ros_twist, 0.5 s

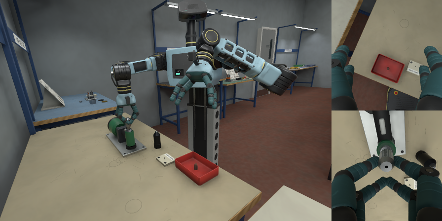R 513 -69 155, 0 0 -100, -90 43 0, 16, tips 19 -17 130, 19 16 131, -19 4 127, -19 -5 127. L 504 267 280, 55 4 -83, 7 -100 0, 112, tips 19 66 131, 19 -66 131, -19 -66 131, -19 66 131. Base. Camera 948 521 399, -74 -62 -27, -63 78 -6

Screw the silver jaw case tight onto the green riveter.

right_twist: {linear: {x: 0.015, y: -0.035, z: 0.000}, angular: {x: 0.00, y: 0.00, z: -2.15}}
right_gripper: {position: 0.002}
right_thumb: {thumb_x: -0.001, thumb_y: -0.002, thumb_z: 0.002}
right_index: {index_x: 0.000, index_y: 0.003, index_z: 0.004}
right_middle: {middle_x: 0.000, middle_y: 0.003, middle_z: 0.003}
right_ring: {ring_x: 0.000, ring_y: -0.004, ring_z: 0.003}
left_twist: {linear: {x: 0.000, y: 0.001, z: 0.000}, angular: {x: 0.00, y: 0.00, z: 0.00}}
left_gripper: {position: 0.112}
left_thumb: {thumb_x: 0.000, thumb_y: 0.000, thumb_z: 0.000}
left_index: {index_x: 0.000, index_y: 0.000, index_z: 0.000}
left_middle: {middle_x: 0.000, middle_y: 0.000, middle_z: 0.000}
left_ring: {ring_x: 0.000, ring_y: 0.000, ring_z: 0.000}
cmd_vel: {linear: {x: 0.000, y: 0.000}, angular: {z: 0.000}}
